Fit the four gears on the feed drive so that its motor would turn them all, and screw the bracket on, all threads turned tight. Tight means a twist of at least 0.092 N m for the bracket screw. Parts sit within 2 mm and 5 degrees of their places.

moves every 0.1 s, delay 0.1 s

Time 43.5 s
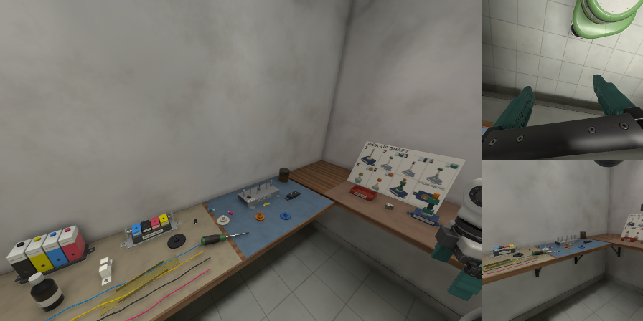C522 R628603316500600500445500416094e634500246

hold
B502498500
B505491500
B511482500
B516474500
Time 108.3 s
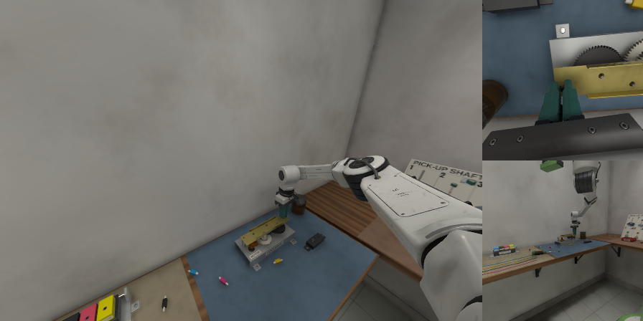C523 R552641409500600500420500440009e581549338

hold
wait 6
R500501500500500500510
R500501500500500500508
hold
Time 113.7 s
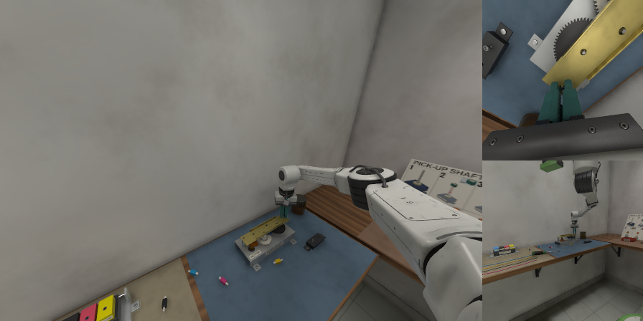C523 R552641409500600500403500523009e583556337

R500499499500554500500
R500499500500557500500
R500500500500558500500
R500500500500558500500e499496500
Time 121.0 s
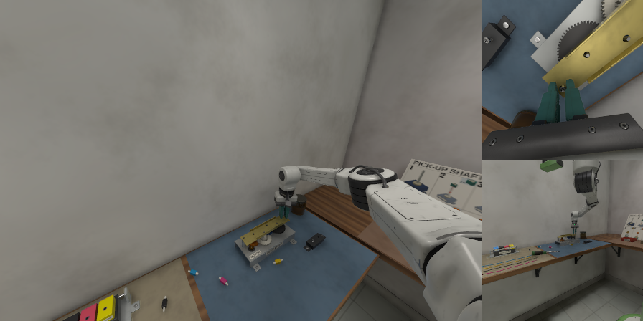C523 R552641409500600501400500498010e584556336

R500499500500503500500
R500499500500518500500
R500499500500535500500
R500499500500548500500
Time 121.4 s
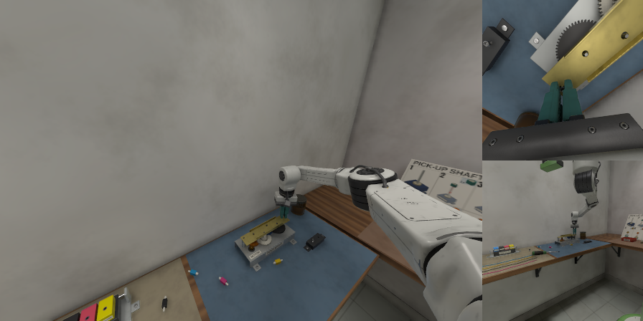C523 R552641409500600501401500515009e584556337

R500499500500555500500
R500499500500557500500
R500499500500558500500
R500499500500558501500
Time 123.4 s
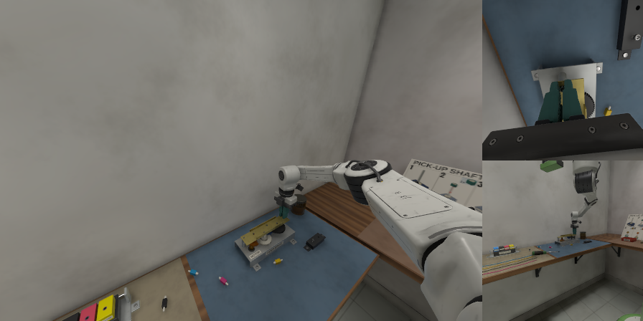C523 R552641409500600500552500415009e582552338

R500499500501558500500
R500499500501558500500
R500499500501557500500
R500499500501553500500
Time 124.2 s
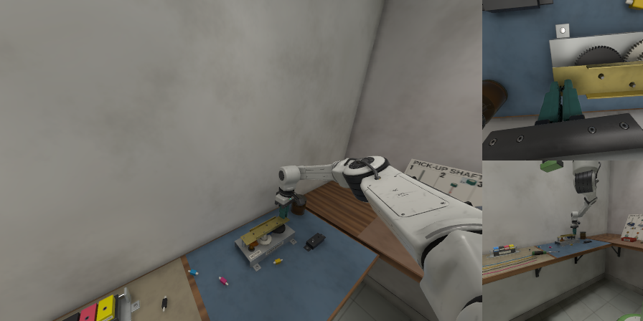C523 R552641409500600500421500438009e581550338

hold
hold
R500498500
hold
hold
R500497500500500500510
R500497500500500500508
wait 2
R500498500
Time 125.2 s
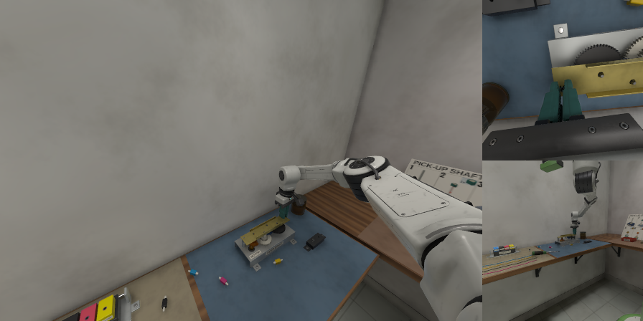C523 R552641409500600500420500439010e581549338

hold
R500501500500490500500
R500500500500473500500
R500500499500458500500
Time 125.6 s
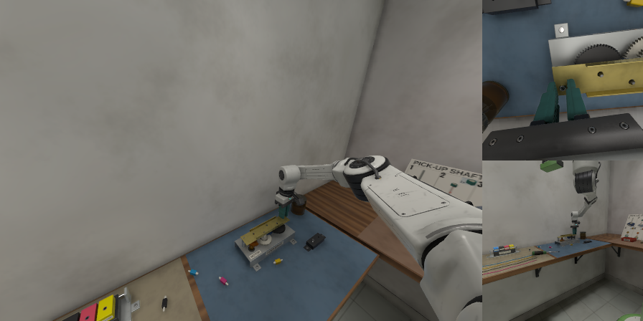C523 R552641409500600500424500436017e581549338

R500499499500448499500
R500499500500444499500
R500499500500442500500
R501500500500442500500
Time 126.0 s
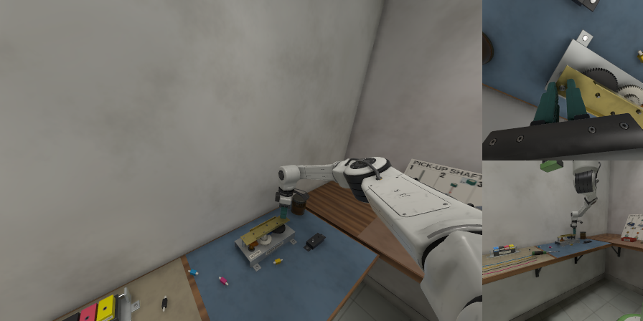C523 R552641409500600500482500402017e581550338

R500499500500442500500
R500499500500442500500
R500500499500442500500
R500500499500442500500
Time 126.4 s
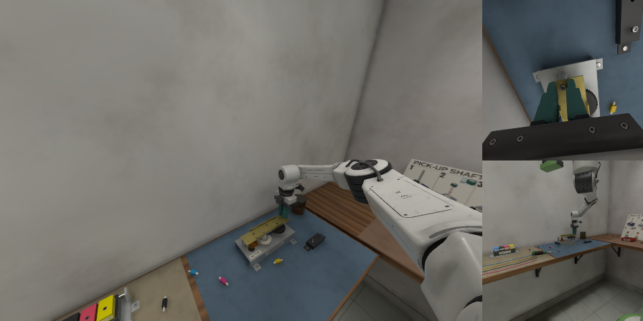C523 R552640409500600500569500428017e582552338

R500500500500442500500
R501500500500443500500
R500499500500443500500
R500499500500442500500
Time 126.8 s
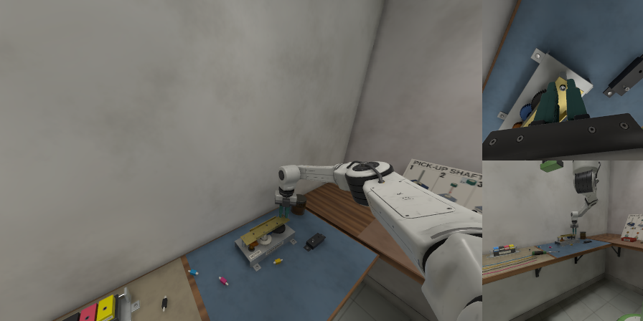C523 R552641409500600500600500492017e582553337

R500500500500442500500
R500500500500442500500
R500499500500442500500
R500500500500442500500
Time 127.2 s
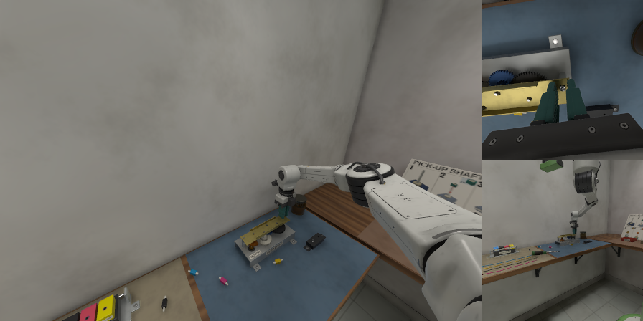C523 R552641409500600500573500568017e583553337

R500500500500442500500
R500500500500442500500
R500499500500442500500
R500499499500442500500
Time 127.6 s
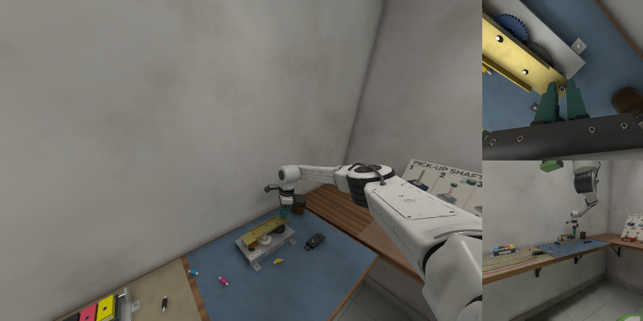C523 R552641409500600500498500600017e583554337

R500499500500442500500
R500500500500442500500
R500500500500442500500
R500500499500445500500
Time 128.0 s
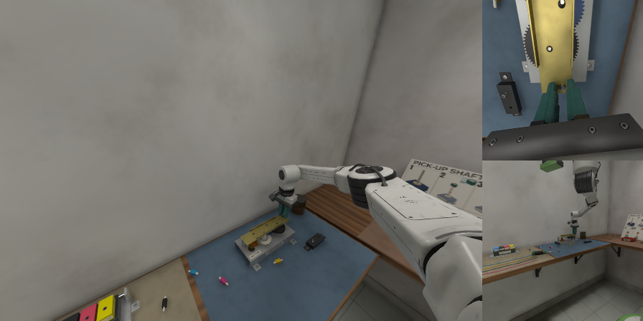C523 R552641409500600500418500557017e583555337

R500500500500450500500
R500500500500463500500
R500499500500482500500
hold
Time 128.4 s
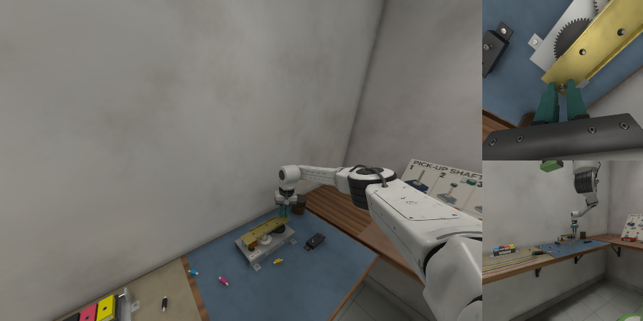C523 R552641409500600500400500499017e583556337

hold
hold
R500501499
R500502499
hold
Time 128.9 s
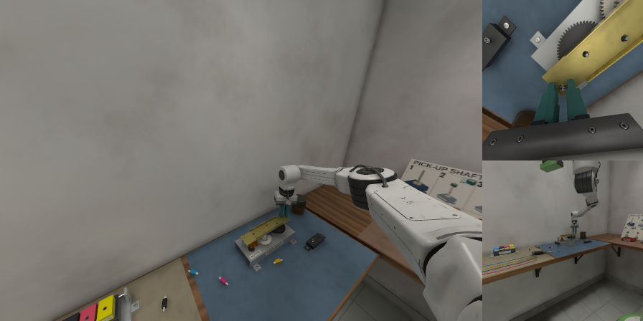C523 R552641409500600500400500498017e583556337

hold
hold
R500500500500500500483
hold
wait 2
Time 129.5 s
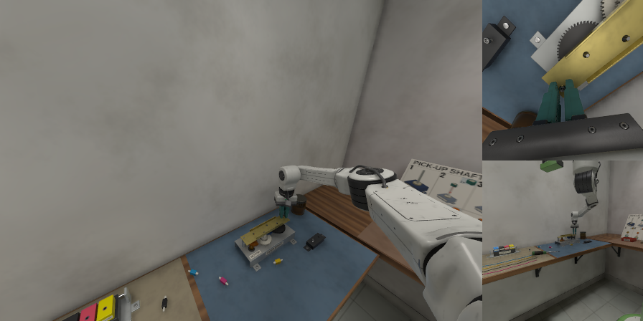C523 R552641409500600500400500498010e583556337

hold
hold
R500499500500505500500
R500499500500515500500
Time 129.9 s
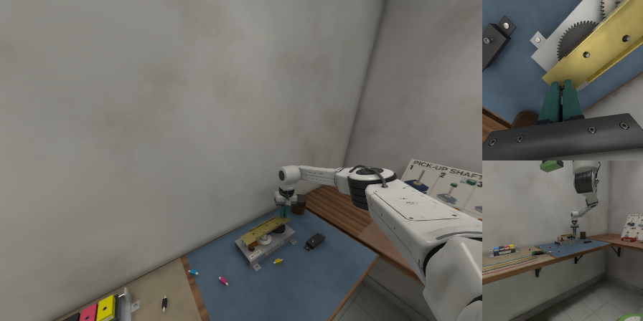C523 R552641409500600500400500499009e583556337

R500499500500530500500
R500499500500545500500
R500499500500554500500
R500499500500557500500
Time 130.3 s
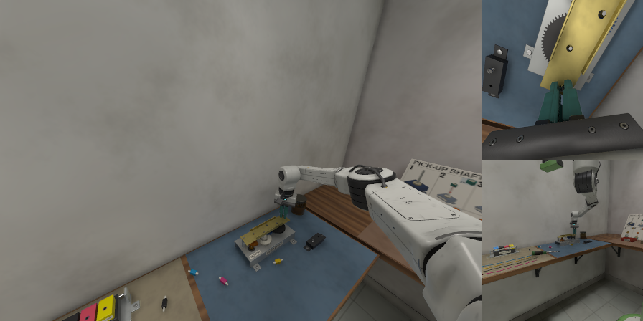C523 R552641409500600500411500547009e583556337

R500499500500558500500
R500499500500558500500
R500499500501558500500
R500499500501558500500
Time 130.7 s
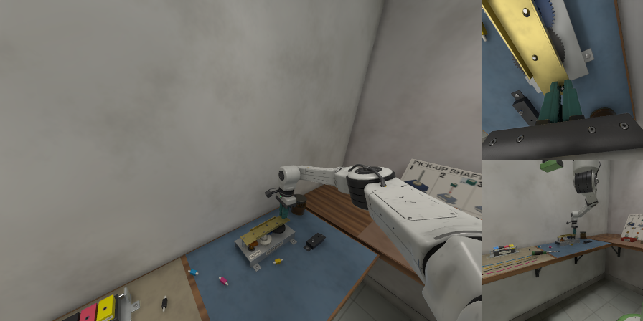C523 R552641409500600500475500597008e583555337

R500499500500558500500e499493500
R500499500500558500500
R500499500500558500500
R500499500500558500500
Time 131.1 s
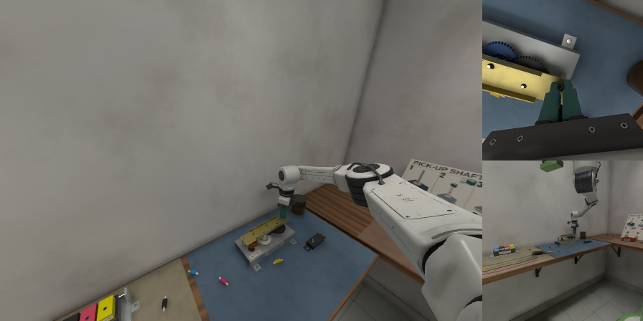C523 R552641409500600500555500584008e582554337

R500499500500558500500
R500499500501558500500
R500499500501558500500
R500499500500558500500
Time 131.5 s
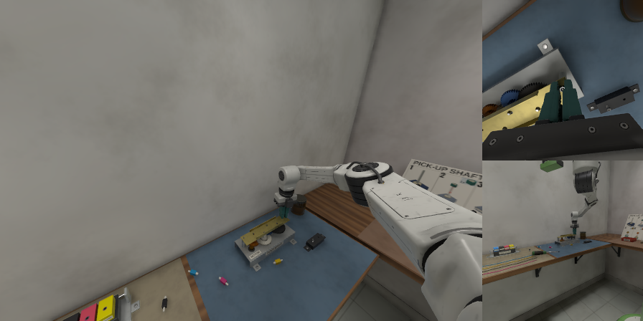C523 R552641409500600500599500515008e582553337

R500499500500558500500
R500499500500558500500
R500499500500558500500
R500499500500558500500
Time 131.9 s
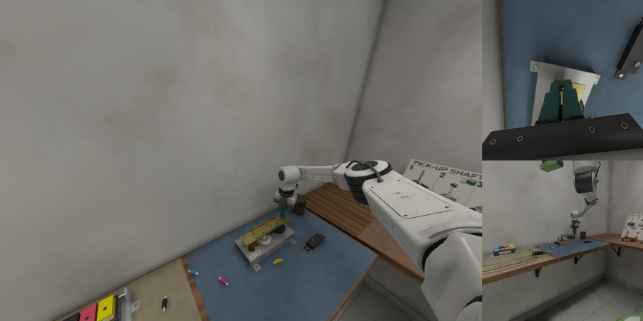C523 R552641409500600500578500437008e582552338

R500499500500558501500
R500499500500557501500
R500499500500557500500
R500499500500558500500
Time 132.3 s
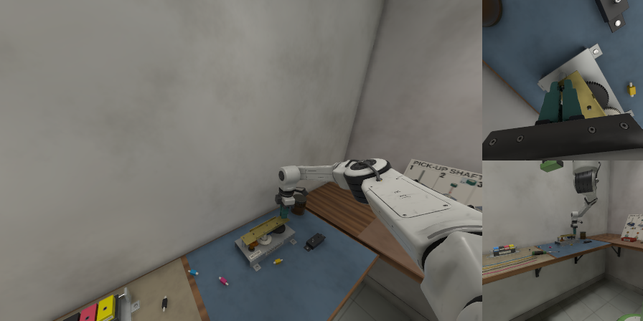C523 R552641409500600500506500400008e582551338

R500499500500547500500
R500500500500481500500
hold
hold
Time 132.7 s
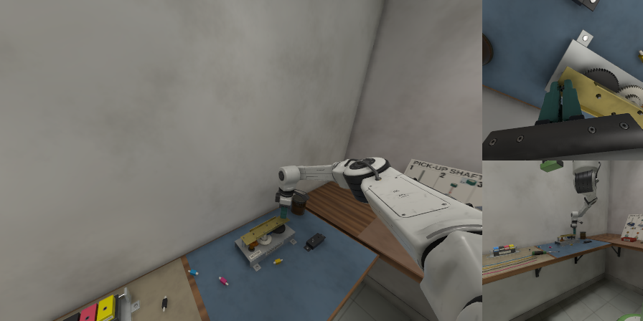C523 R552641409500600500488500401008e581551338

hold
hold
R500499500500511500500
R500499500500523500500
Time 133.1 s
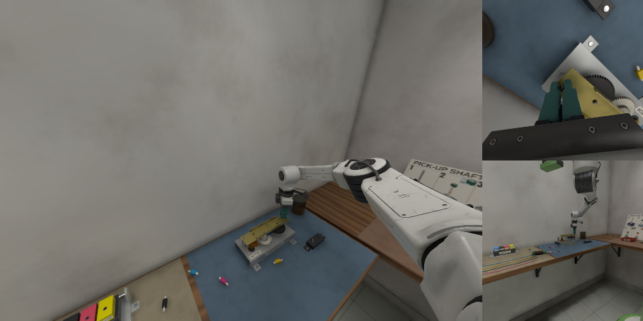C523 R552641409500600500487500401008e581551338

R500499500500529500500
R500499500500528500500
R500499500500519500500
hold
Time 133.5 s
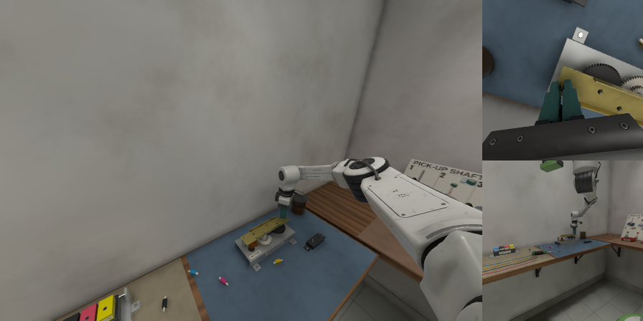C523 R552641409500600500455500410009e581550338

hold
hold
R500499500500509500500
R500499500500516500500
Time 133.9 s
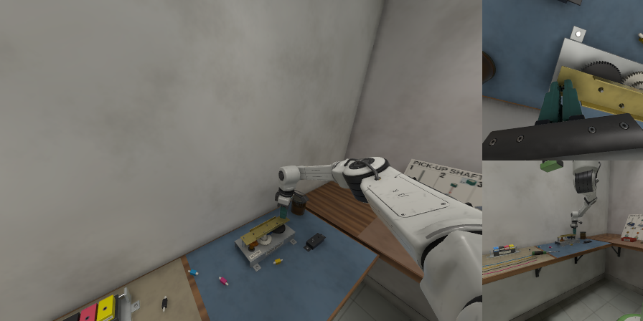C523 R552641409500600500452500412009e581550338

R500499500500520500500
R500499500500520500500
R500499500500513500500
R500499500500506500500
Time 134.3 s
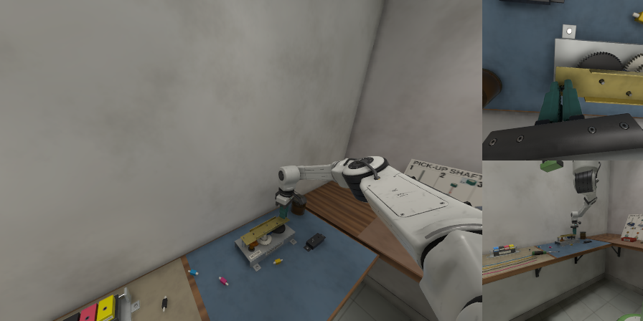C523 R552641409500600500431500427009e581550338

hold
hold
R500499500500509500500
R500499500500517500500
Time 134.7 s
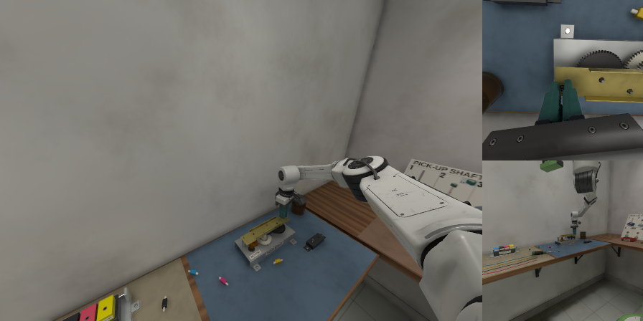C523 R552641409500600500430500429009e581550338

R500499500500520500500
R500499500501519500500
R500499500501513500500
hold
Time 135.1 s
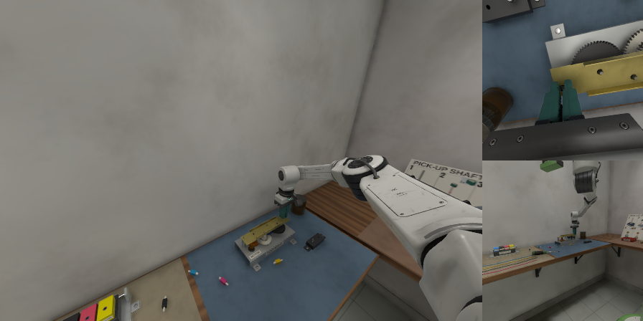C523 R552641409500600500414501449008e581549338

hold
R500499500500502500514
hold
hold
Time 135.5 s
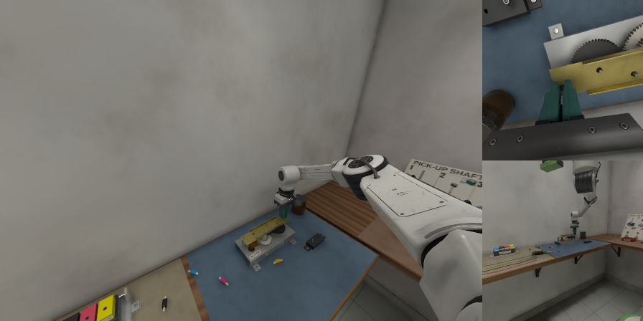C523 R552641409500600500413501450008e581549338

hold
hold
hold
hold
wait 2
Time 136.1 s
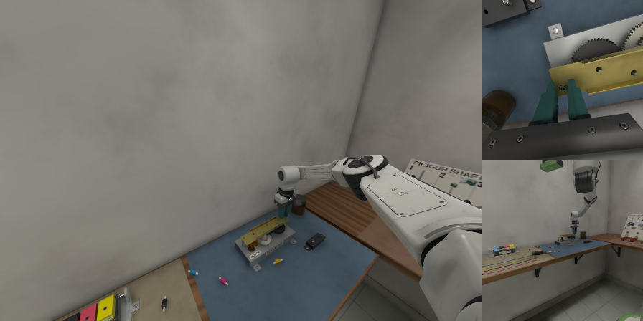C523 R552641409500600500413501451022e581549338

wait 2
R500495499500499500500
R501490499500497500500
R503488498500491500500
R506491496500484500500
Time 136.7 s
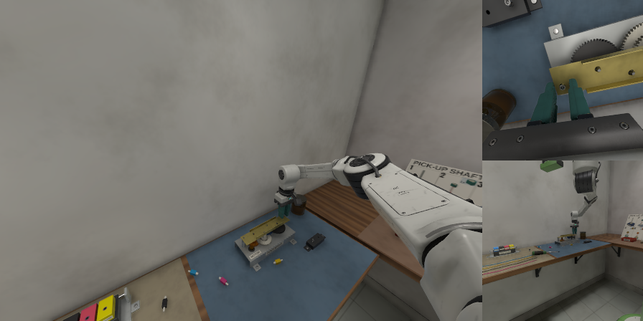C523 R552639409500600500414501450022e581547338

R509494494499474500500
R512495491499465500500
R514496490500456501500
R517497489500451501500
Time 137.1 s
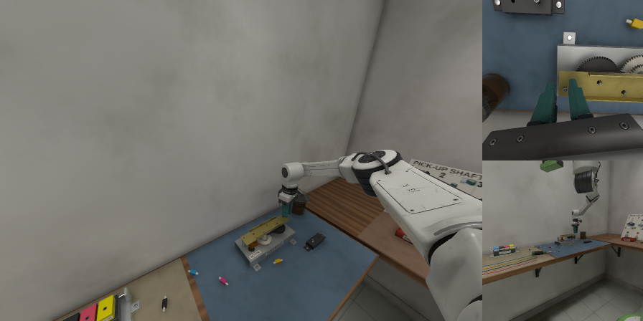C523 R556636406500600500436500423022e586545337

R517499488500449500500
R516500488500448500500
R517500487500448500500
R518500487500448500500
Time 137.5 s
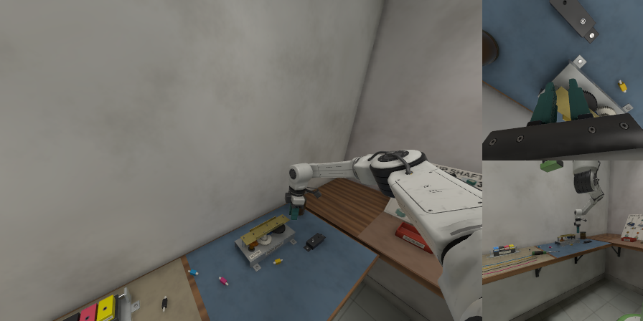C523 R564636401500600500513500401022e597543331

R517500488500448500500
R517500488500448500500
R517500488500448500500
R517500488500448500500
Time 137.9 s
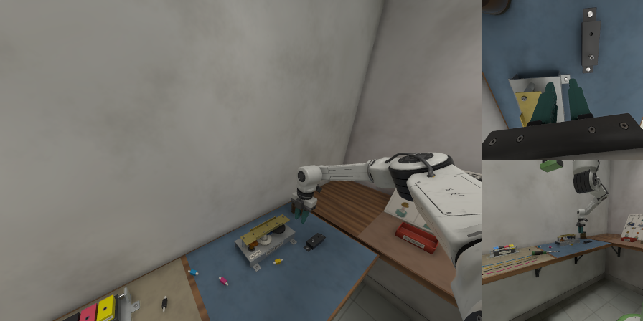C523 R570636396500600500571500429022e602543328

R517502488500448500500
R517505488500449500500
R517509488500450499500
R515513489500452500500
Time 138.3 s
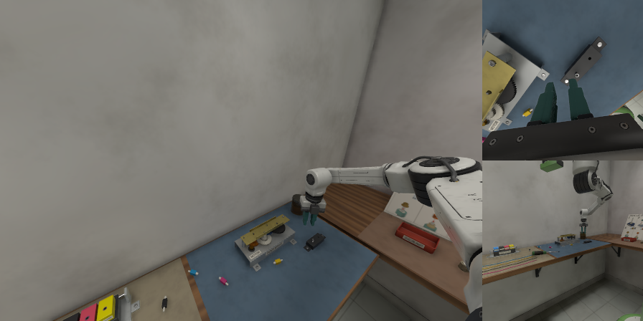C523 R577637391500600500600500496022e609544323

R513520491500461500500
R510524493500471500500
R506523496500482500500
R503519498500492500500
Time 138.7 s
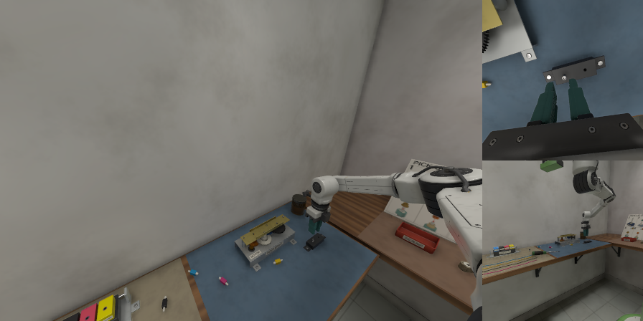C523 R583646387500600500584500554022e612551319

R500511499500497500500
hold
hold
R501506500
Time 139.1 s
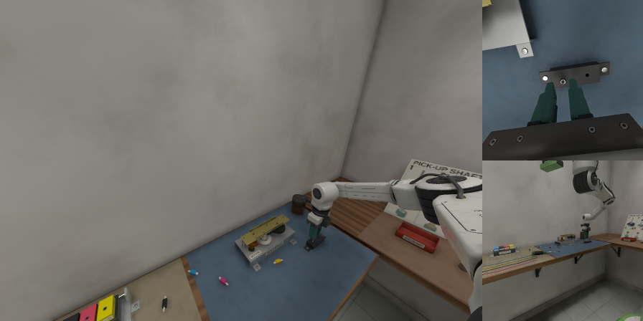C523 R583650387500600500582500558022e612553319

R501513500500501499500
R500516500
R500514501
R500509501
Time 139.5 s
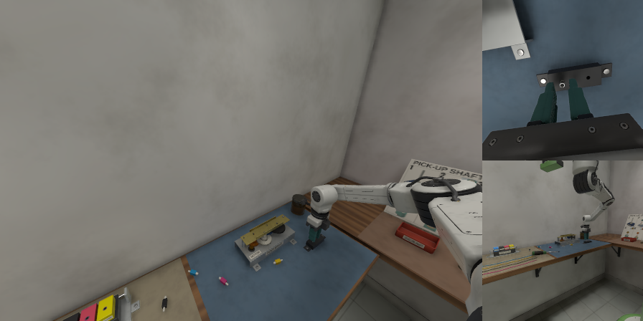C523 R583654387501600500582500557022e611555320

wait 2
R500500499
hold
R500500500500500500478
hold
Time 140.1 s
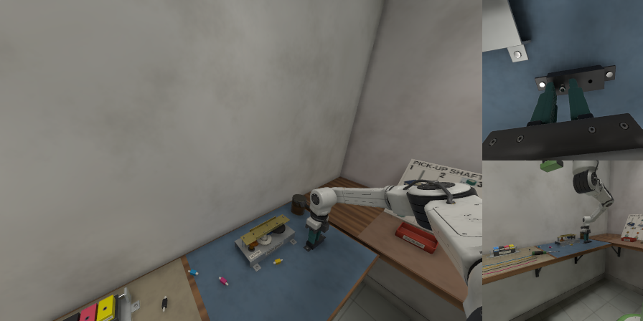C523 R583657387501600500582499557022e610557320

hold
hold
hold
hold
hold
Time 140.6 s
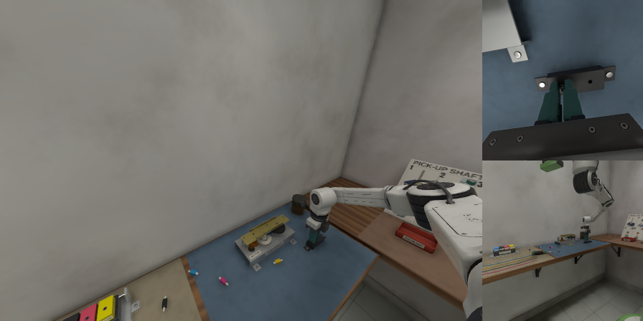C523 R583657387501600500582499557009e610557320

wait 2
R500499500
R500495500
R500487499500499501500
R496480499500495501500
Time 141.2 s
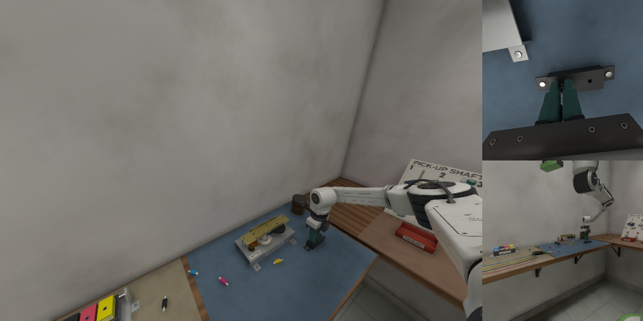C523 R583654387500600500582500557009e611556320

R490475499500488500500
R481474498500478500500
R473473496499468500500
R465475495499460500500
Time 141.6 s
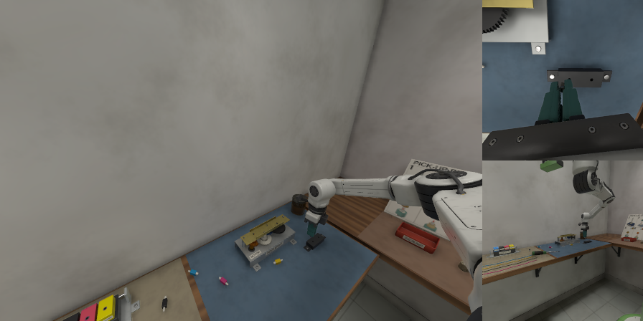C523 R576644386500600500561500579009e611548321

R459477495500454500500
R457479494500450500500
R456480494500449500500
R455482494499449500500
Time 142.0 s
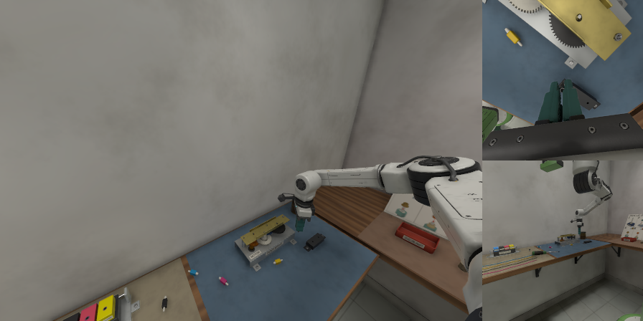C523 R559635384500600500496500600009e606543325

R456485494499449500500
R456488494500449500500
R456490494500449501500
R456494494500449500500
